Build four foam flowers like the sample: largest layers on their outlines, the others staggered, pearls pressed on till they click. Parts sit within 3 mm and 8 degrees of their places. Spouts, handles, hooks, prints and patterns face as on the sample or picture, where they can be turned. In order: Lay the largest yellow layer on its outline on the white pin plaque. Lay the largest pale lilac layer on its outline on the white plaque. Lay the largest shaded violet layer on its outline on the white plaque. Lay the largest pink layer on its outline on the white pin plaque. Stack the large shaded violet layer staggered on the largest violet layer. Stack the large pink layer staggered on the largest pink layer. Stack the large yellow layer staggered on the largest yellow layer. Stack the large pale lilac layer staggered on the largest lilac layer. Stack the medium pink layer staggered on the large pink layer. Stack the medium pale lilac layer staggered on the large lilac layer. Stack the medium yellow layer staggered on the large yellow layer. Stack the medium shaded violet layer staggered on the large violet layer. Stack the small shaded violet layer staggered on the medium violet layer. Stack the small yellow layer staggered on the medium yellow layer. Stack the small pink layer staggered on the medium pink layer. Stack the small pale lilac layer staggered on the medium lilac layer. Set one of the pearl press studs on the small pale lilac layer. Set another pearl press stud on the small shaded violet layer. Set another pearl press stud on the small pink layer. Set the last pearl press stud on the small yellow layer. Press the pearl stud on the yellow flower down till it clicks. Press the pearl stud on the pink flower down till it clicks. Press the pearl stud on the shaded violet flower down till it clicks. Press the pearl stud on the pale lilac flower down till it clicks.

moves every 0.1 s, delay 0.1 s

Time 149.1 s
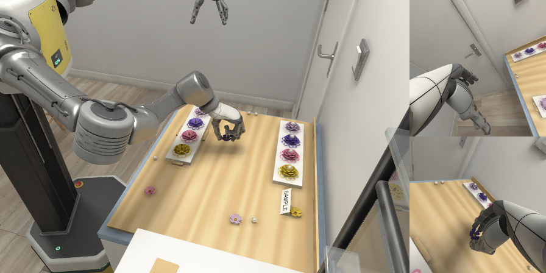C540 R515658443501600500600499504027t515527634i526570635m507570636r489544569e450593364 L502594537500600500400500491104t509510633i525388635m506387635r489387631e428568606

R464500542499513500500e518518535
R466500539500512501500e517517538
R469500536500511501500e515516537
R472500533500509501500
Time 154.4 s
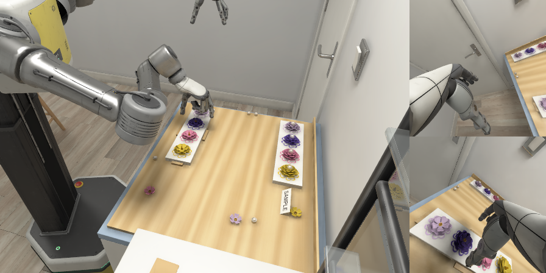C540 R493656468501600498597499476061t510497634i516602636m507547580r489544571e459602386 L502594537500600500400500491104t509510633i525388635m506387635r489387631e428568606

R531500455496487499500t502510500i500490500e487478460
R533500452496486498500t502510500i500490500e484479460
R534500453496486498500t502510500i500490500e484482466
R534500452496486498500t502510500i500495500e483482468
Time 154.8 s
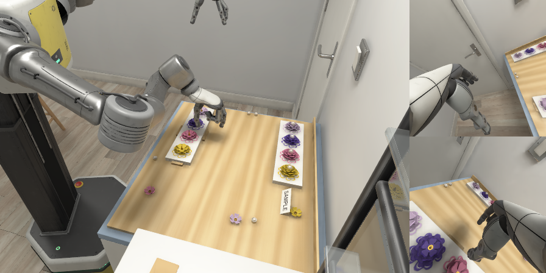C540 R508656448503600492600496496039t512511634i516586635m507547580r489544571e452592367 L502594537500600500400500491104t509510633i525388635m506387635r489387631e428568607

R534500452496486498500t502509500i500495500
R534500452496486498500t500498500i500498500m500500499
R534500452495486498500t499496500i500499500m499500500
R534500453495487498500t500499500i500499500
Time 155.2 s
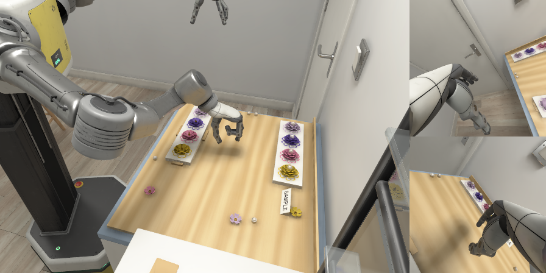C540 R522657429507599487598495517030t513517634i516581635m507547580r489544571e446586357 L502594537500600500400500491104t509510633i525388635m506387635r489387631e428568607

R534500453496487498500t501504500m500500501e492487489
R534500453496486498500t501505500e497487494
R534500453496486498500t500501500i500498500m501500500e500488498
R533501453496486498500t500501500m500500498r500500499
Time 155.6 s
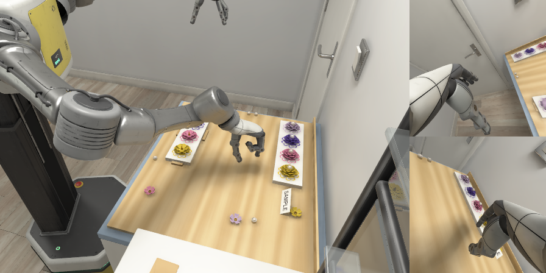C540 R535657412512598482594495534028t513519634i517580635m507547580r489544571e443582353 L502594537500600500400500491104t509510633i525388635m506387635r489387631e428568607

R533500453495486498500t500501500i499500500m500501500r500500501
R532501453495486498500i500499500m499500500r500499500
R531500457496488498500t500501500i500501500m500500501r500500501
R528500461496489498500t500501500
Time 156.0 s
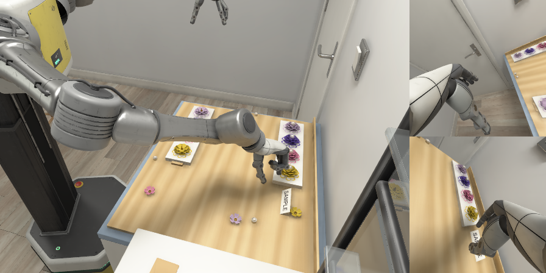C540 R551658390518596479584496554026t514521634i516579635m506547580r489543571e447575356 L502594536500600500400500491104t509510633i525388635m506387635r489387631e428568607

R526504465495489498500
R524510468495490498500
R515517479496491499500
R505521489497493500500
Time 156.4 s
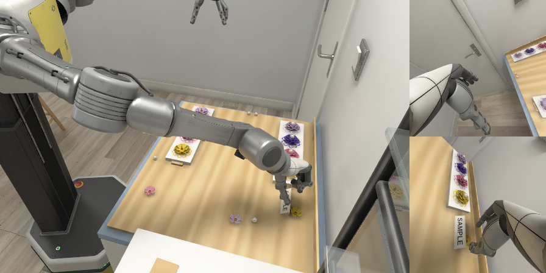C540 R563661375524594477575497566026t514521634i516580635m507547580r489543572e453580365 L502594537500600500400500491104t509510633i525388635m506387635r489387631e428568607

R500516497498496500500
R498507500499498500500
hold
hold
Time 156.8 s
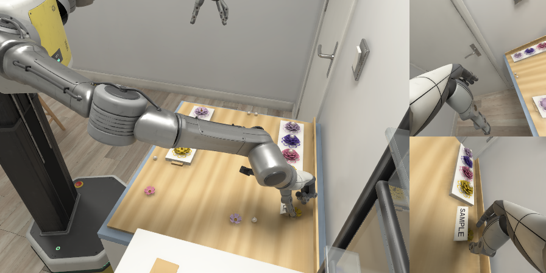C540 R564667373525594477571499570026t514521634i516580635m507547580r489543572e453585367 L502594536500600500400500491104t509510633i525388635m506387635r489387631e428568607

hold
hold
hold
R496497502
hold
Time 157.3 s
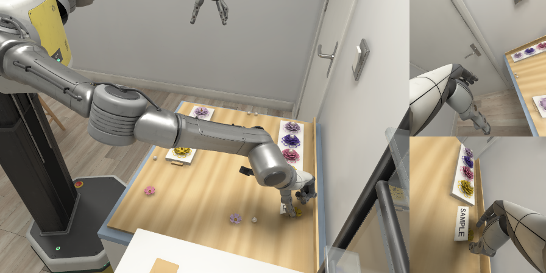C540 R564667373525594476571499570026t514521634i516580635m507547580r489543572e453585367 L502594537500600500400500491104t509510633i525388635m506387635r489387631e428568607

hold
R498499502
hold
hold
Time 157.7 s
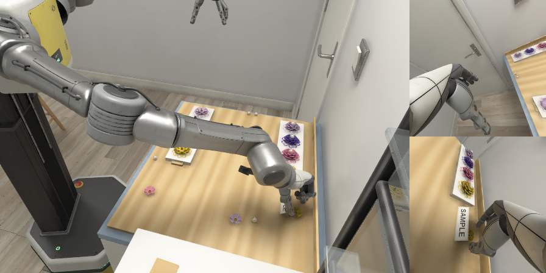C540 R563667374525594476571499570026t514521634i516580635m507547580r489543572e453585366 L502594537500600500400500491104t509510633i525388635m506387635r489387631e428568607

R498502501
R498505501
R498509501
R498509501t500501500i500498500
